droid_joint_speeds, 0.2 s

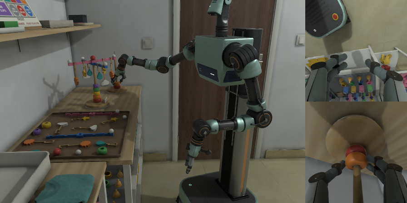R joints 37 50 54 21 -77 -52, 541 -749 897, 21 -44 -87, 91 42 1, 47, tips 0 -32 146, 12 32 147, -12 32 147. L joints -25 4 117 10 -80 -118, 327 225 665, 20 -11 -97, 49 87 0, 42, tips 0 30 145, 12 -29 146, -12 -29 147. Torso joints 665. Base. Camera 781 1182 1390, -26 -91 -33, -96 28 -2

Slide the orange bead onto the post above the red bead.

[0.00, 0.00, -0.01, 0.00, 0.00, 0.00, 0.59, 0.000, -0.018, 0.005, 0.000, 0.018, -0.004, 0.000, 0.019, -0.004, 0.00, 0.00, 0.00, 0.00, 0.00, 0.00, 0.66, 0.000, 0.000, 0.000, 0.000, 0.000, 0.000, 0.000, 0.000, 0.000, 0.000, 0.000, 0.000, 0.00]
